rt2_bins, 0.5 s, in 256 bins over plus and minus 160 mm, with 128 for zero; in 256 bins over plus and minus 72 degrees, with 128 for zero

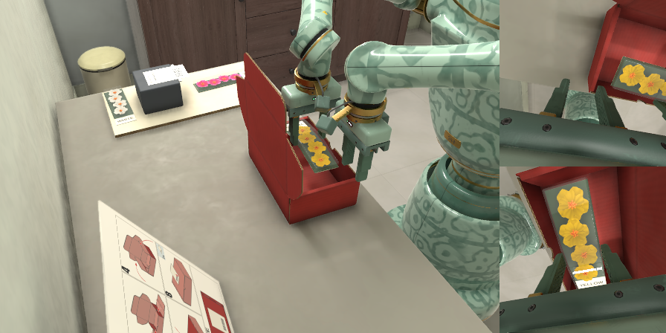R 586 1 120, 0 0 -100, 100 -3 0, 54. L 563 146 139, 0 0 -100, -2 -100 0, 40. Base. Camera 965 678 703, -26 -71 -66, -93 36 -3

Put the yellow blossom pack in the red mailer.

0 127 128 98 128 128 128 134 128 128 128 128 128 128 162 128 128 128
